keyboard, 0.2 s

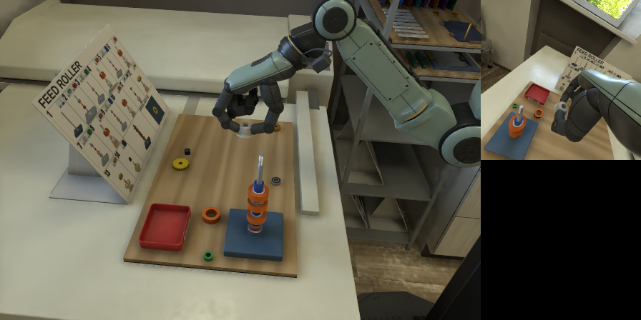R 22 435 612, -7 98 -17, -99 -4 15, 8, tips 23 36 128, 24 74 131, 8 54 76, -14 52 68. Base. Camera 663, 2 64 77, 100 -3 0

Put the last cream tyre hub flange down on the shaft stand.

> d15 r19 s40 q4 x8
